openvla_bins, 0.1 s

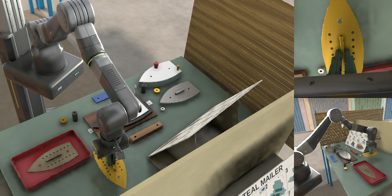R -125 219 1146, -7 72 69, -87 29 -40, 5. Base. Camera 1036, 7 -71 -70

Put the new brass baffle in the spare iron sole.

130 110 129 126 141 141 1 128 128 128
